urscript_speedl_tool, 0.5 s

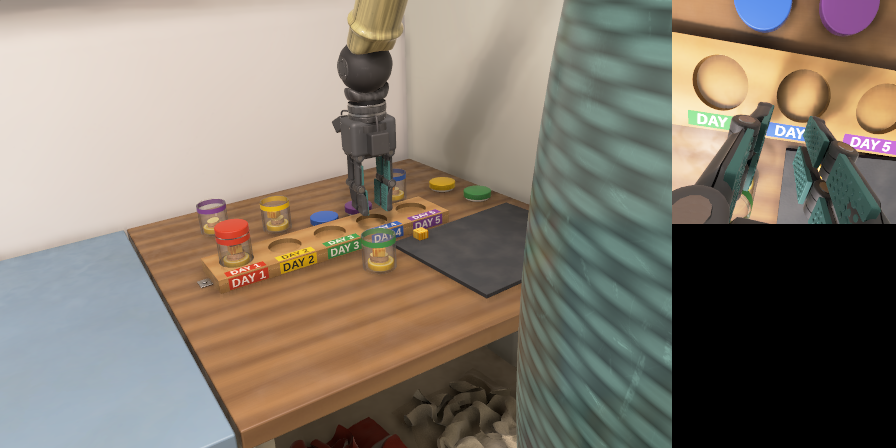R 35 369 948, 0 100 1, 93 0 36, 31. Base. Camera 447, -3 40 92, 100 8 0

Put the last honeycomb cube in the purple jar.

speedl(in_tool([-0.092, 0.121, 0.033, 0.00, 0.01, -0.25]), a=5)
rq_move(184)
set_base([0.000, 0.000, 0.000])
